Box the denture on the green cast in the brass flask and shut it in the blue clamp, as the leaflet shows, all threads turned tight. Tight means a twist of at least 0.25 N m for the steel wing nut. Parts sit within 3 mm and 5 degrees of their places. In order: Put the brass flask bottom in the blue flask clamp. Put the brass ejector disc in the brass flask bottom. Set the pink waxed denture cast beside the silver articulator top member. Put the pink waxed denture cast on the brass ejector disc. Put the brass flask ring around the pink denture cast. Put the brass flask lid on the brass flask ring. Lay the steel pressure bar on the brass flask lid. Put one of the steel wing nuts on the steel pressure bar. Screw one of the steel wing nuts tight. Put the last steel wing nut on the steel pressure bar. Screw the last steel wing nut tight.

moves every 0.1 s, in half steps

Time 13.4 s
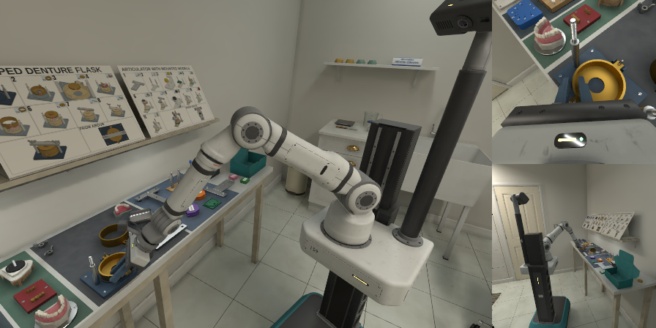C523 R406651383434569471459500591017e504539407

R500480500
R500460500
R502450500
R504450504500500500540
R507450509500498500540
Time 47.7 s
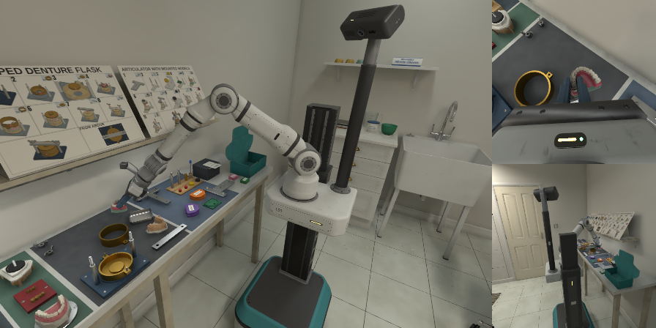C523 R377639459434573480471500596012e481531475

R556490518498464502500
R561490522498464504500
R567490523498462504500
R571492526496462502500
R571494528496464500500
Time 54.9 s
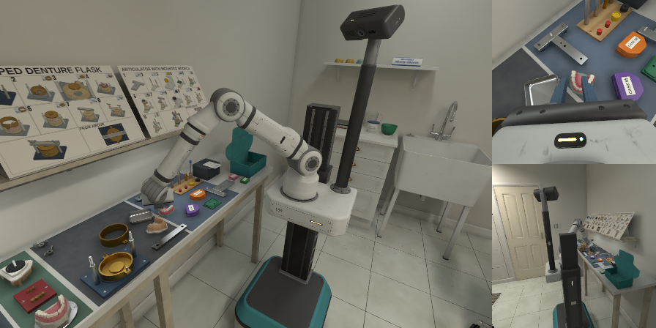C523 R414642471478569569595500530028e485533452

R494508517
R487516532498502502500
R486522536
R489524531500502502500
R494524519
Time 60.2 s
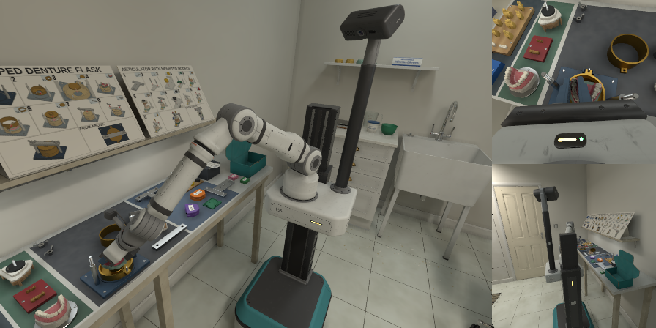C523 R397641390430570514520500598014e494541426

R498518500
R500516500
R502516500
R502510500
hold
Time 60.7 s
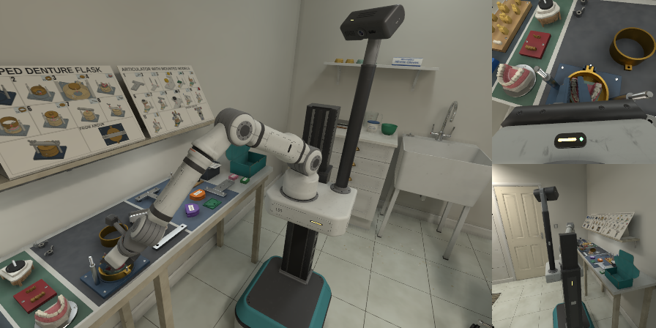C523 R397646390429569514520500598014e493544425

hold
R500500502500498500510
R500500502500500500507
R500500502500500500500
hold
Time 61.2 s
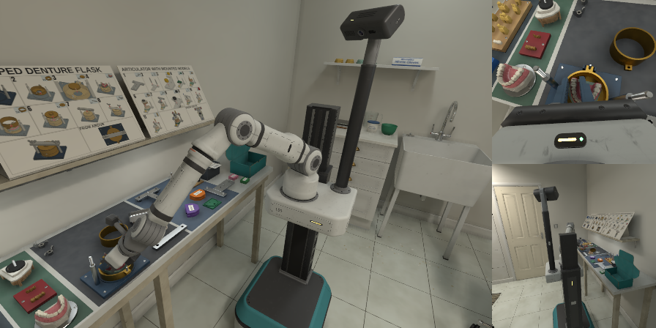C523 R397646390429569514519500598021e493544425

R500498500
hold
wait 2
R500480500
R498462502500500500507
R495454513500500502500
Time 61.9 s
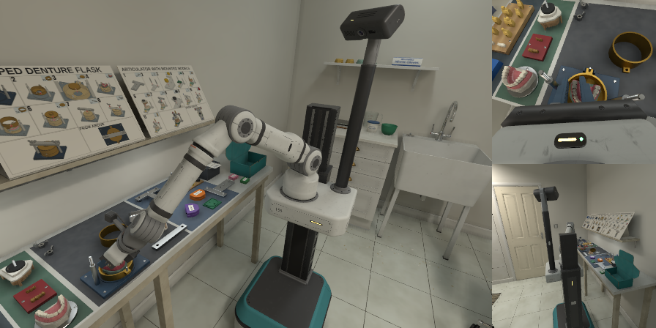C523 R397642390429569514519500598021e494541426

R491458525502498504500
R485454544503494506500
R482448560505492508500
R480446579505492508500
R481454585503490508500
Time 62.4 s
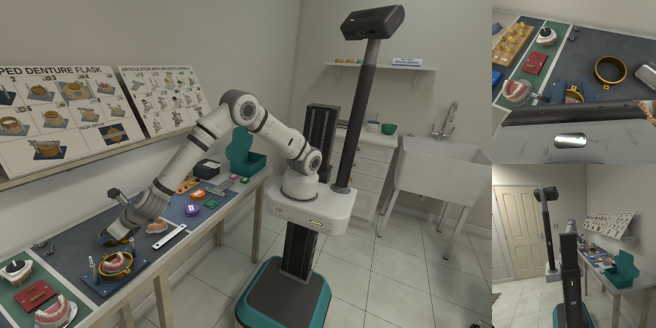C523 R393628404425565512514498599028e496530436

R477482585498486502500
R473512581494482497500
R476544571495478492500
R484562558499476492500
R496564537501480492500
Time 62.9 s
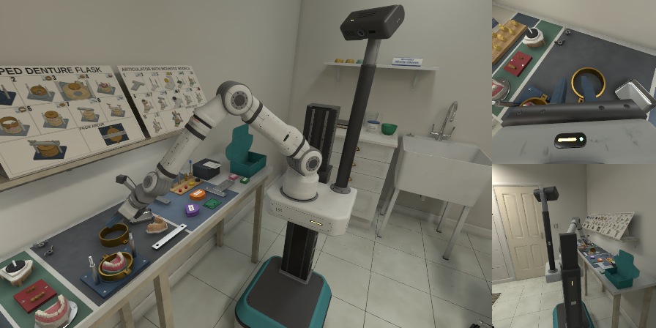C523 R387634424426567497496500600028e490528450

R504552518501486492500
R505528506
R502508502500496498500
hold
R500498500500500500500
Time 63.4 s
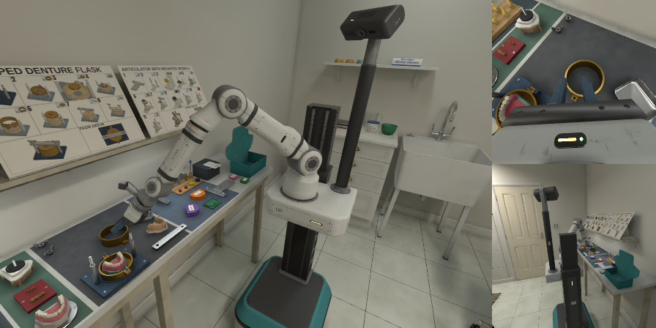C523 R388641427429570492489500599028e487531453

hold
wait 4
R498498500
hold
R500500500
hold
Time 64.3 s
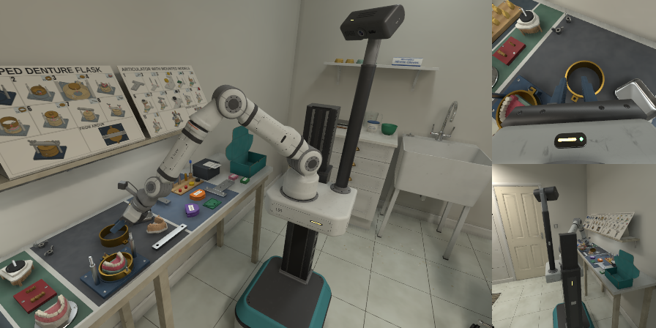C523 R387641426429570492489500599028e487531452

hold
R489510489500498502500
R480520478
R477528474500498502500
R480526478
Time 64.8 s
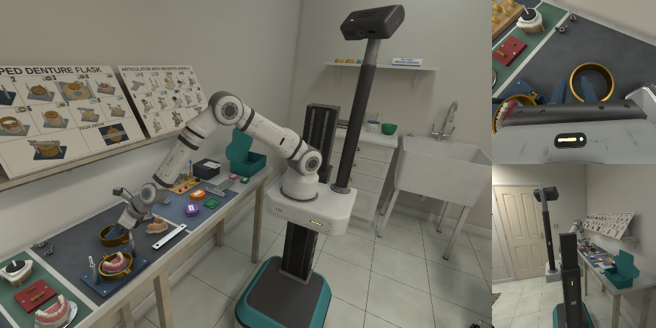C523 R383645422428569491488500599028e484536450

R486524485500498500500
R493522493500498500500
R498520498
R500518500
R500512500
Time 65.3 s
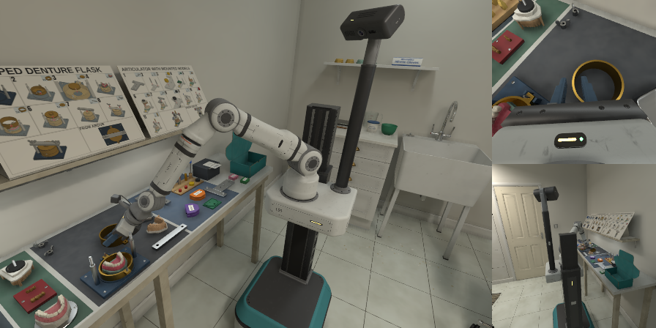C523 R382651421428569491487500599028e481541449

hold
hold
R502498500500500500472
hold
hold
hold
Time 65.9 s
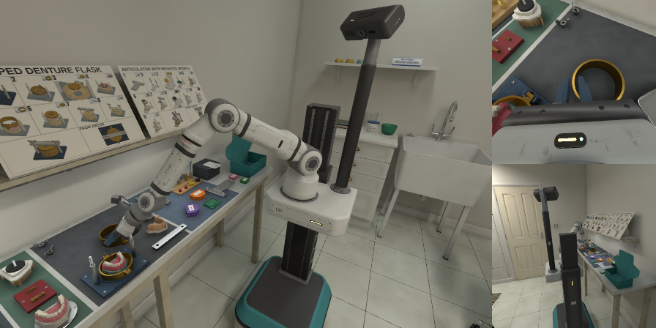C523 R382651421428569491487500599012e481541448

hold
hold
hold
hold
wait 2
R498480502
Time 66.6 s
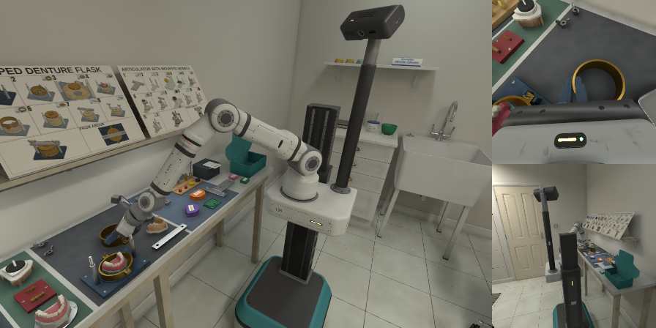C523 R382651421428569490487500599005e481541449

R494462505
R485446514
R480438520502502500500
R475422513500502500500
R483410494498498502500
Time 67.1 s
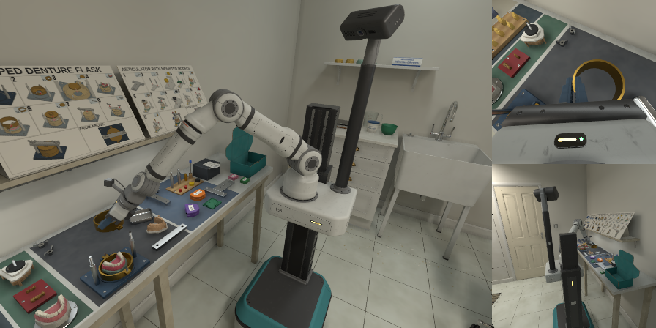C523 R377634423428569491488501599005e484534452

R508414463498496504500
R535430434500494504500
R552448420
R559460417502498502500
R562470419
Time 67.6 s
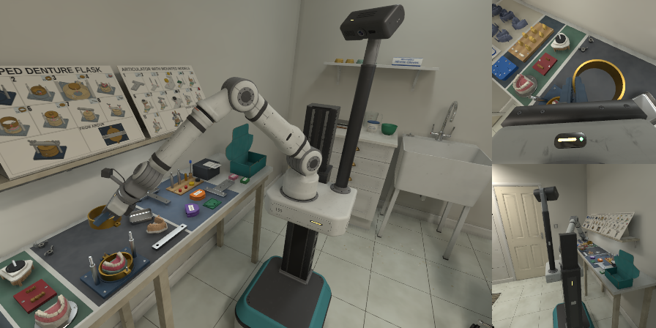C523 R388619405427567488485501599005e495524447

R564474419502500500500
R566478418502502500500
R567486416502504500500
R568504420500506498500
R565524429500508498500
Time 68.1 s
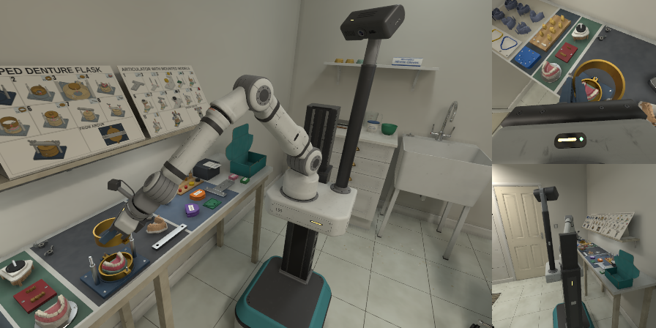C523 R406617383428569491489501599005e505521436

R547552451502510498500
R527574475502510498500
R509572493
R498552504
R497524506
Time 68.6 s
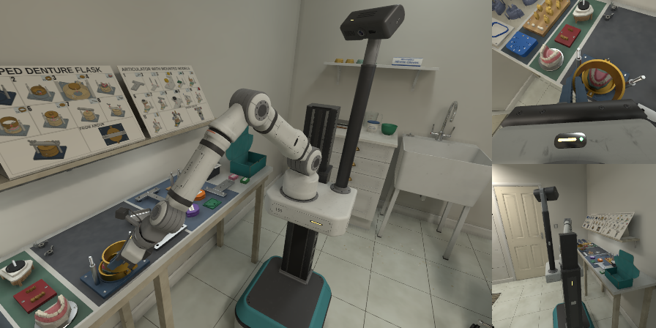C523 R411634378428570496494500600005e504530427

hold
R502498502
hold
R498498502
R483500510
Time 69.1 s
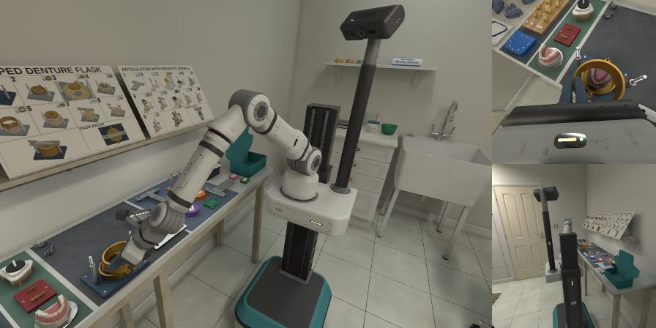C523 R410634378428569495494500600005e503531426

R470504519
R464506522
R468508518500498500500
R481512512
R491512507
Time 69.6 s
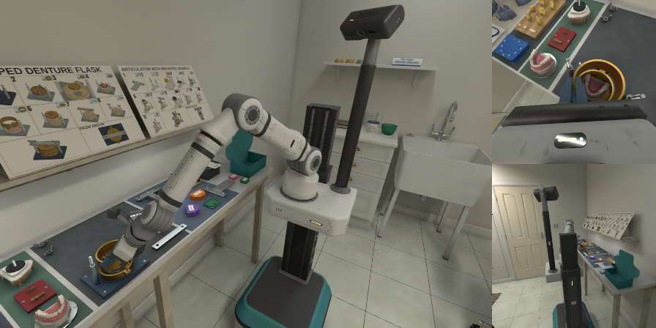C523 R403637382429570495493501600005e498534429

R498514502502500502500
R500516502
hold
hold
hold
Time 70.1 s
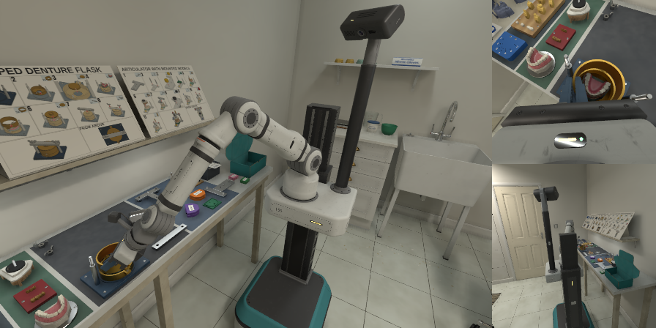C523 R402640383428569495493500600005e497536428

hold
hold
R502498502
hold
hold
R502508502
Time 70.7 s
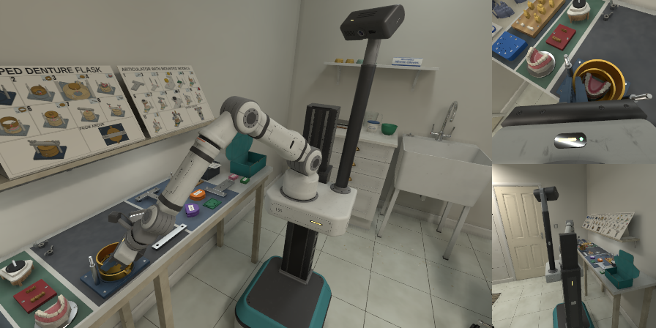C523 R402640383428569495493500600005e497536428

R502518502500500500512
hold
hold
hold
R500502500
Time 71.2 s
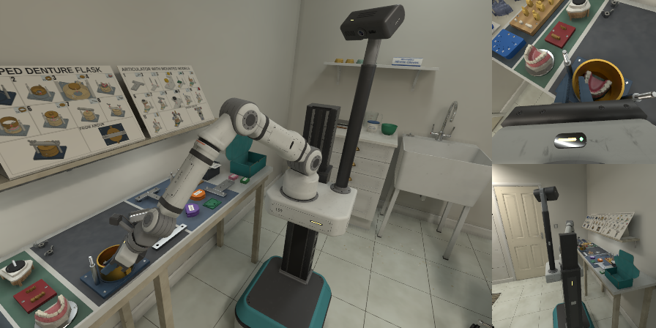C523 R403642383428569495493500600017e496537427

hold
hold
hold
R500480500
R500462502
R499454510
